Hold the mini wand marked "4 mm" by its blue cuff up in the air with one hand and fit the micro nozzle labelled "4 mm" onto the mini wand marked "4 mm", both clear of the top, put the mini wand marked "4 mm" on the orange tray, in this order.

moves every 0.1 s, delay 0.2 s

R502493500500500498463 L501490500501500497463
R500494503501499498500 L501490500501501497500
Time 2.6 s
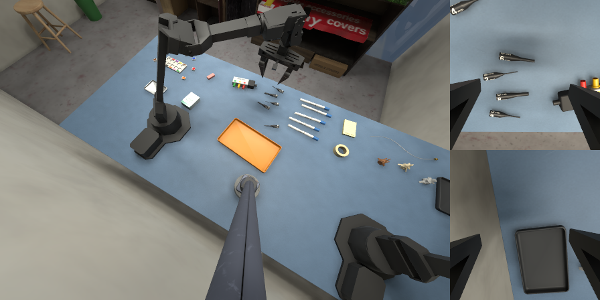C569 R716623230497600499417498555066 L545620368498600500417498555066

R496495508502497498500 L501491499501502496500
R490497519503493498500 L500494497502505495500
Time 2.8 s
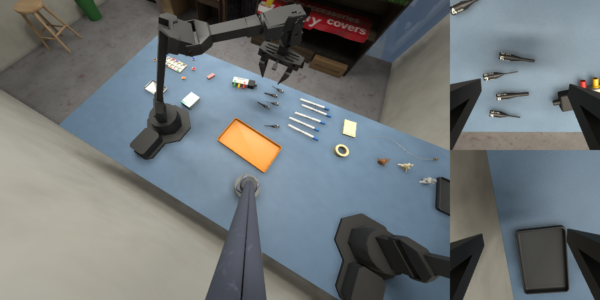C569 R716623230497600499417498555049 L545620368498600500417498556052

R481499532504488498500 L499496495502508494500
R474500544506483498500 L499496493503511492500
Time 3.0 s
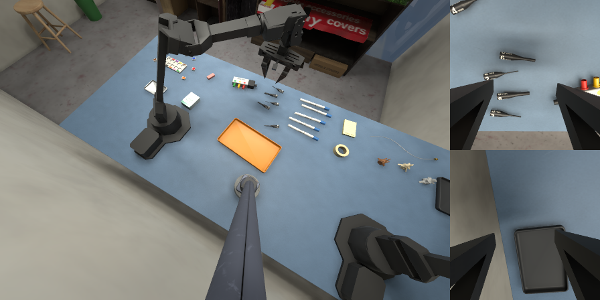C569 R715624232497600500416497554036 L546622368498600500418499557038

R468502554508479499500 L500495490504513490500
R465503559509478499500 L500497489504514489500
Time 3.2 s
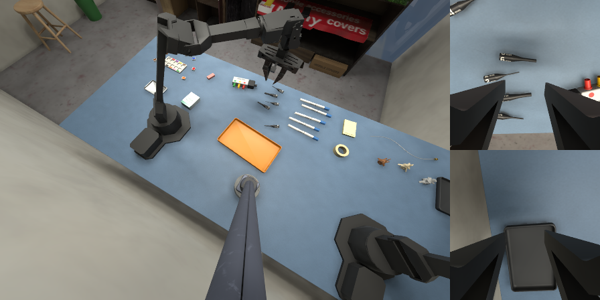C569 R711625238496600502412496547029 L545623367500600501421500561029

R463504561509477500500 L500498489504515489500
R462504562509477499500 L500498489504515489500
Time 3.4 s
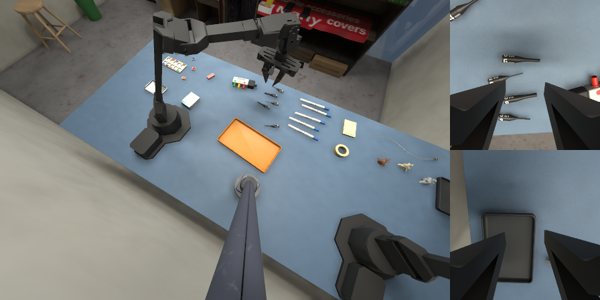C569 R705627249495600507406493533029 L546626365505600502427502568029

R461505562509476499500 L500498490505515489500
R461505562510477499500 L500498489505515489500
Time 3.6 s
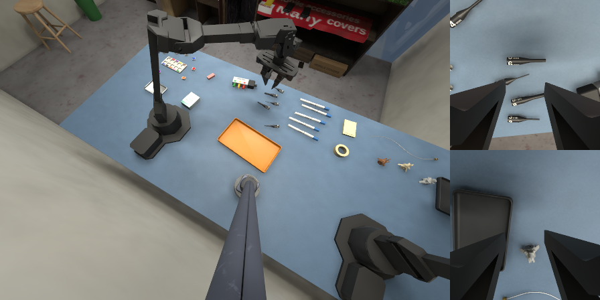C569 R699629259493599510403491520029 L545628364509600503433504574029

R460505562510477500500 L500499489504515489500
R461506562510477500500 L500499489504516489500
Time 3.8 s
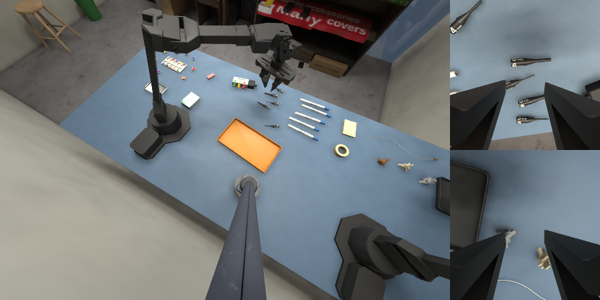C569 R694630266491599513401490510029 L545629363513599505437504578029

R461508562509476501500 L501499489504515489500
R461509562509476501500 L501499489504515489500
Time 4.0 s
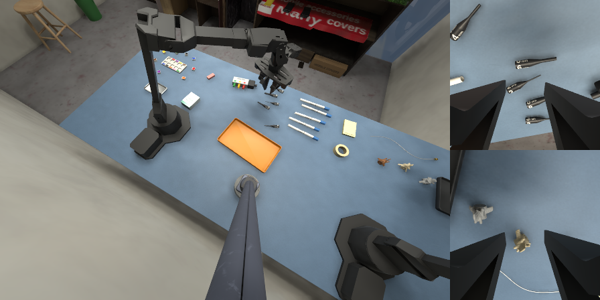C569 R688631275489598517401490497029 L545631361517598505444505583029

R461509563509477501500 L501499488504515489500
R463506565510477501500 L501499488504515489500
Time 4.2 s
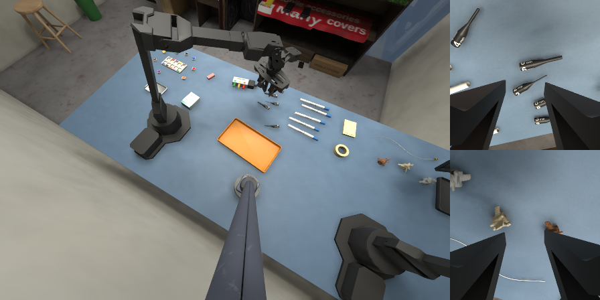C569 R682634284485597519402488484029 L545633360521598505452506587029

R464504566510477501500 L501498488504515489500
R464504566511477501500 L501498489504515489500
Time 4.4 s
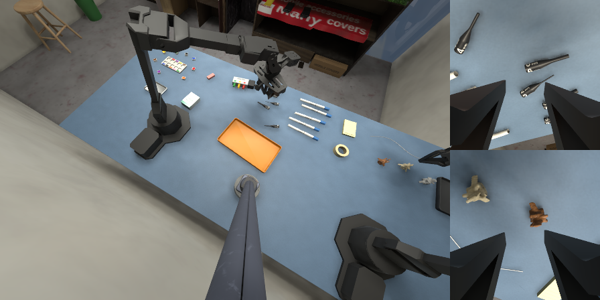C569 R675636294481596520405488471029 L545635359525597505459506591029

R464504566511477501500 L502499489503516489500
R463504566511477500500 L502500489503515489500
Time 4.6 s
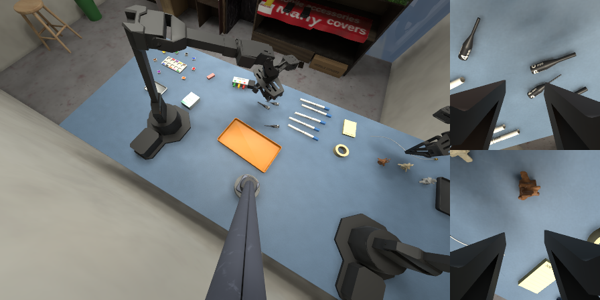C569 R670638303477595522410488458029 L545637357530595505467505594029

R463504566511477501500 L502500489503515489500
R463504567511477501500 L502500488503515489500
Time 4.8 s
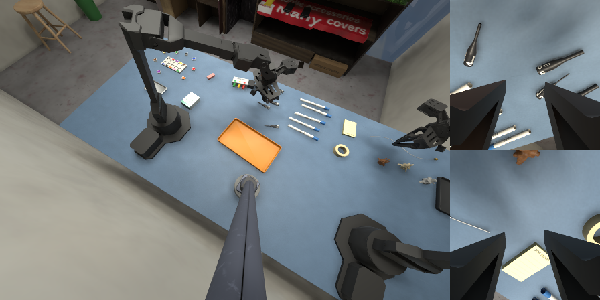C569 R664640313474594523416489447029 L545639356534594503476505597029

R463503566511477501500 L502499487504515489500
R463503564510478501500 L502500487503514489500
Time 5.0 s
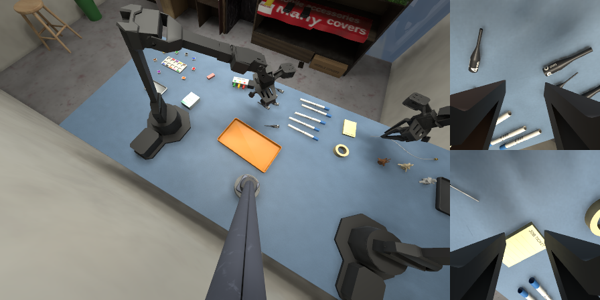C569 R658642323470592524424491436029 L545641354538593502484504599029

R462504561510479501500 L504501486503514489500
R463508556509482501500 L507504485503513490500
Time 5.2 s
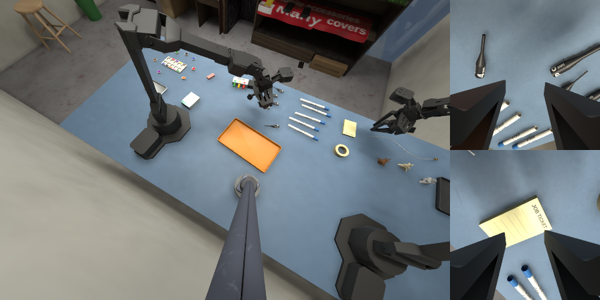C569 R651645334465591524435494425029 L545644352543590500495503600029

R466512549508485501500 L511508483502511491500
R470514541507489501500 L515513481502508493500
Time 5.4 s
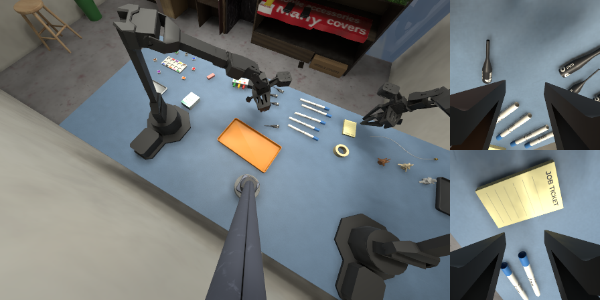C569 R646647341463590523441496419029 L545645351546589499500502600029

R475514533506492501500 L517519480501506495500
R481510526505494500500 L516518482501505496500
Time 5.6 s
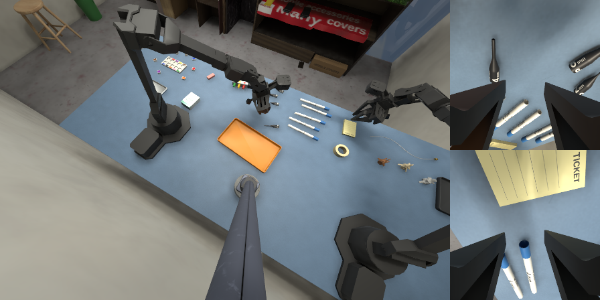C569 R641651347460589522447497415029 L547647348549587497505500600029

R486505521 L514513485
R491499516 L511506490
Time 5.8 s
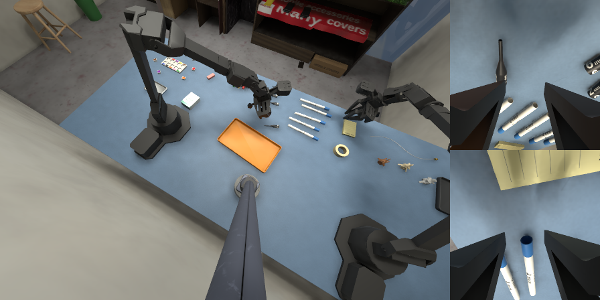C569 R638654350459589522450498414029 L549651345550587496508500600029

hold
R498491509504499500500
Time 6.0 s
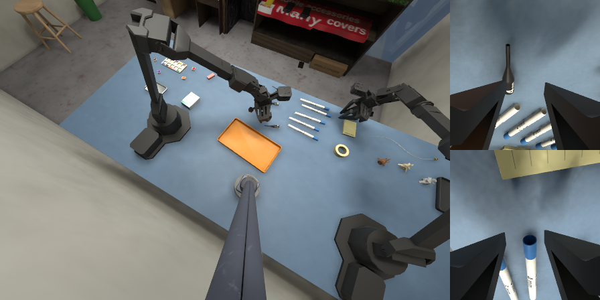C569 R636657352459589521451498413029 L550655344550587496509499600029

hold
R499488507
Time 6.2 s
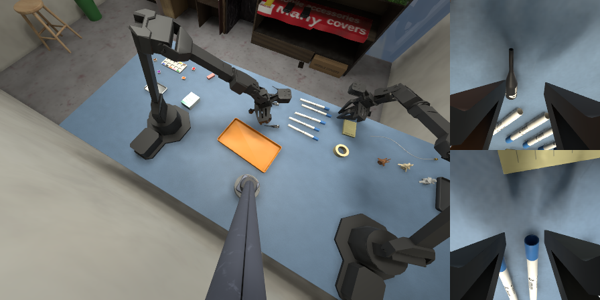C569 R636657352459589521451498413029 L550655343550587496509499600029

hold
hold
R497489507504500501500 L509493497
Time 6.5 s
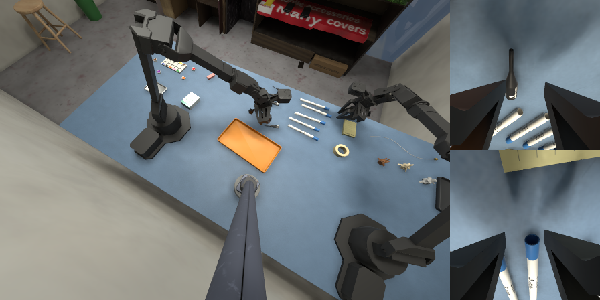C569 R636657353459588521451498413029 L550655343550587496509499600029

R492491507505500502500 L512496494499501496500
R486494508506500505500 L516501490498502496500
R479497508506500507500 L521504487497502495500
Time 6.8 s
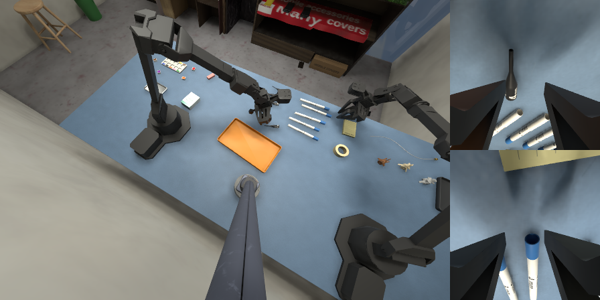C569 R636657353458588523451499413029 L551656343550587496509500600029

R476501508506500508500 L522507487498502495500
R477504508505500506500 L522508490
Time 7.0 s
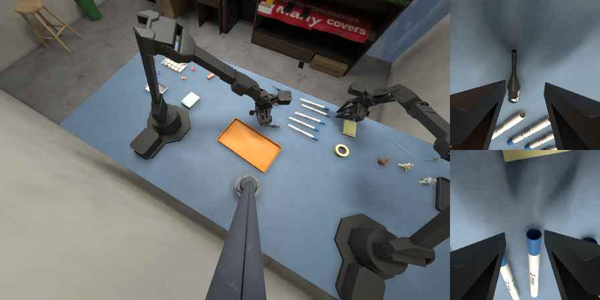C569 R634657354455586525451500413029 L552658342550586494510501599029

R482506507 L519506493499501496500
R487505506502500502500 L517503495
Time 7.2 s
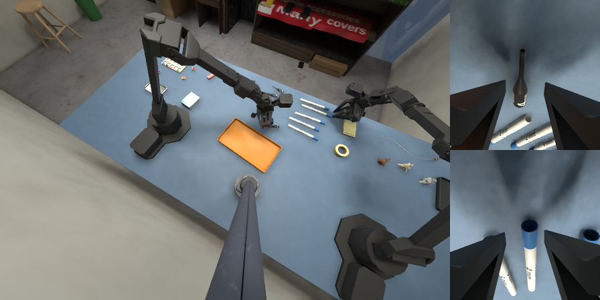C569 R630658355452583527451500413029 L555661340551586493511502599029

R491502505 L514498497
R495499503502500501500
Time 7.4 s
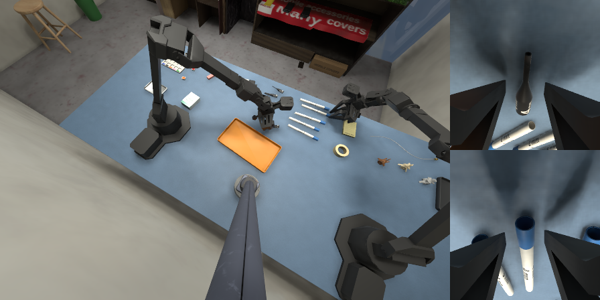C569 R628660356451583527451500413029 L556663340551586492511502599029

hold
R497495503
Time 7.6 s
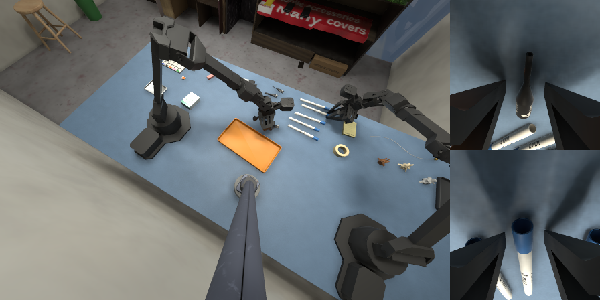C569 R627661356451583527451499413029 L557663340551586492511502599029

hold
R497495503502500500471 L508493498500501497471
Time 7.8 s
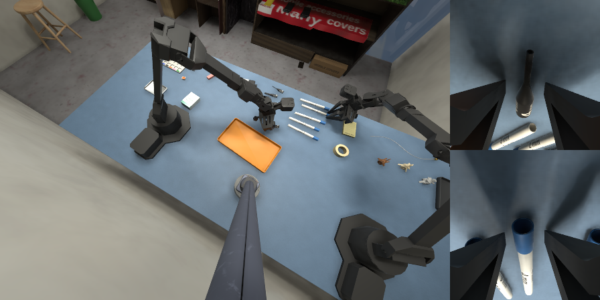C569 R627661356450582528450499413029 L557663340551585492511503599029

hold
hold
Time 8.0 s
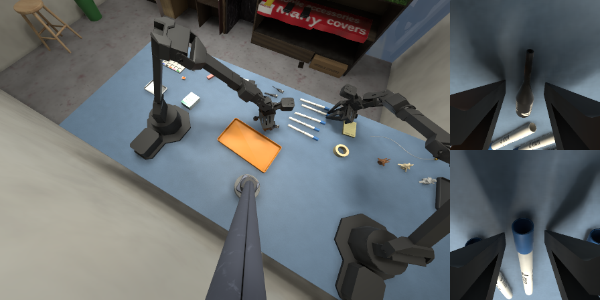C569 R627661356450582528450499413024 L557663340551585492511502599027

R498495503
hold
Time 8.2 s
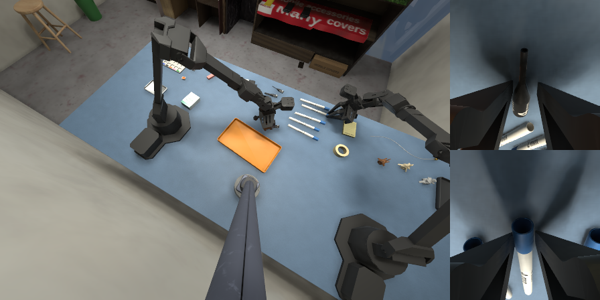C569 R627661356450582528450499413014 L557663341552585492511502599012

hold
hold
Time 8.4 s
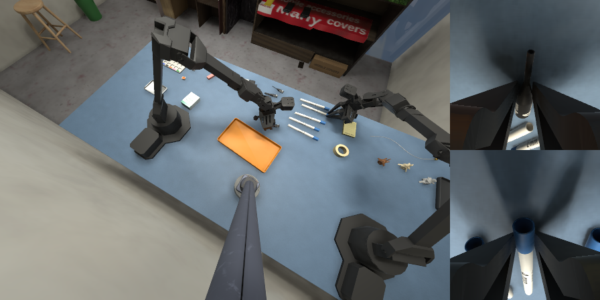C569 R627661356450582528450499413013 L557663340552585492511502599011

hold
R496491501 L506489495
R495487500 L505484495
R491479498 L502476496
R486470495 L499467497500502497500
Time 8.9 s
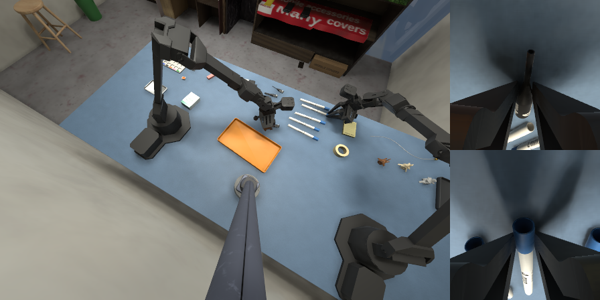C569 R627661356450582528450499413013 L557663340551585492511502599011

R477462491 L494459498500503496500
R469455487503498499500 L488455501500504496500
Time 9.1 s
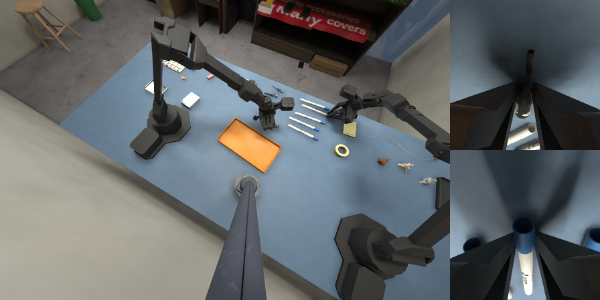C569 R626661355450582527450498414013 L556662340550586492512503599011

R460456482 L480460504500506496500
R453460477 L474465508500507497500
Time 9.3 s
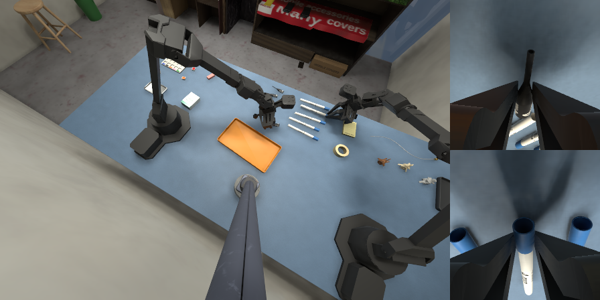C569 R623657353450583526450497413013 L555657339551586491514502599011

R448465474 L471470510500508497500
R446468472503499500500 L469472510500508497500
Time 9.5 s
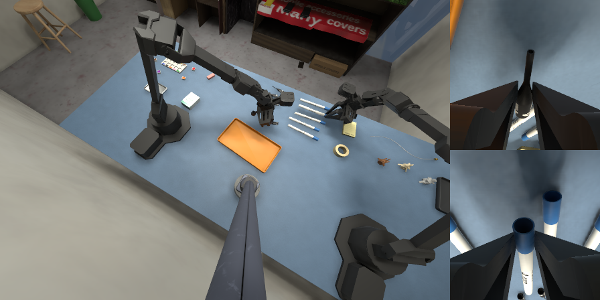C569 R616653349450583526451497413013 L551653340551586488519502598011

R446469471503499500500 L468474509500509497500
R447470471503499500500 L468474509499509497500
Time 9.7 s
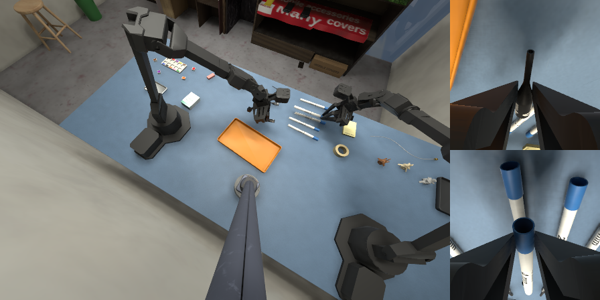C569 R608651345450583525451497413013 L546650341550586486524501597011

R447471471 L467475509499509497500
R447472470503499500500 L467476509499508497500
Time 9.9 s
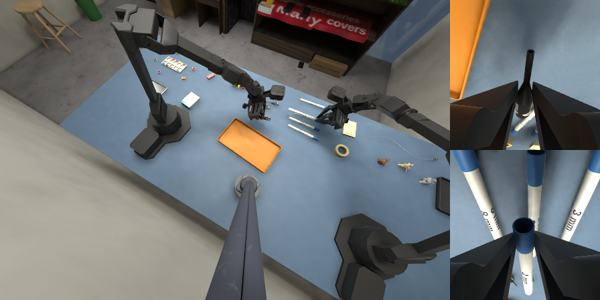C569 R599648340450583524452497413013 L540648342549586483530501595011

R446472469 L466477509500508497500
R446472469503498500500 L467478508500508498500
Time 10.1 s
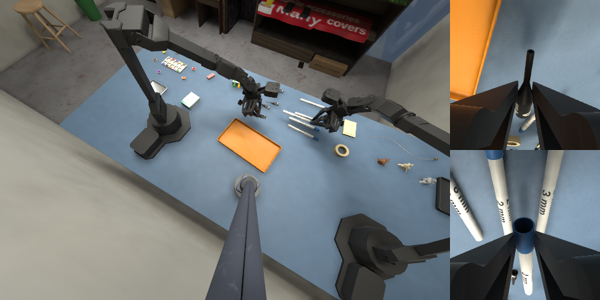C569 R589646334451584524452496412013 L533645344548585480537501593011

R450473472 L469479508500508498500
R456475475 L473481507500507498500
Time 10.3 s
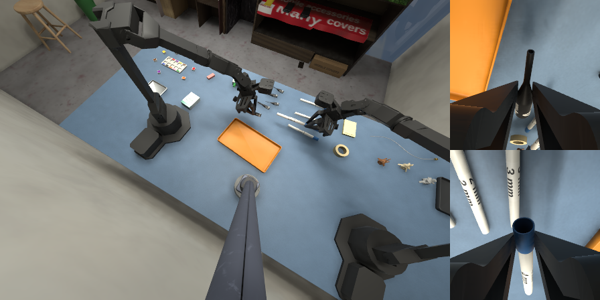C569 R583644330451584523452496412013 L529643345547585478540501592011

R467478481 L479484505500506498500
R476480486 L486486503
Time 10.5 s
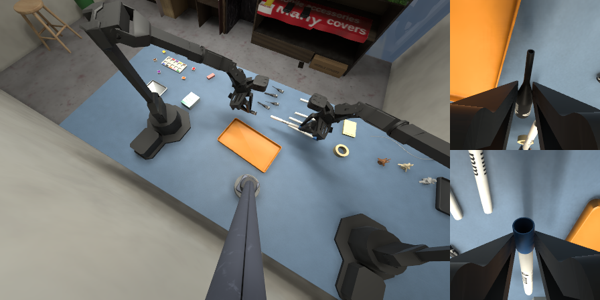C569 R575642325451584523453496412013 L525641346546585476544501590011

L496489500
R493484497 L505490496
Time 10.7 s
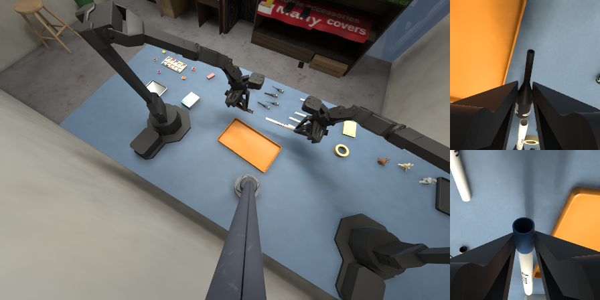C569 R570641322451584523453497412013 L521640347545585474547502588011

L511491495
L514491494500501497500
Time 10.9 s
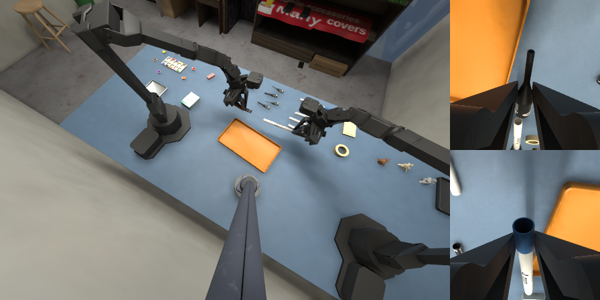C569 R569641322451584523453497412013 L521640347545585474547502588011

hold
L511492498
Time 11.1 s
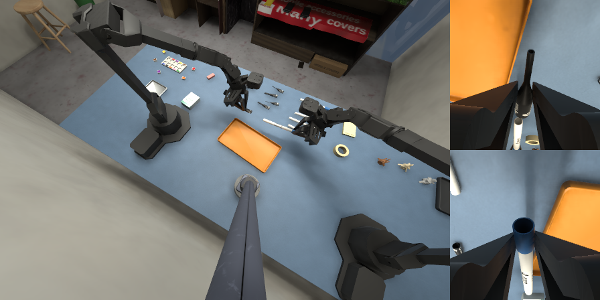C569 R570641322451584523453497412013 L522639345545585474547502588011

hold
hold
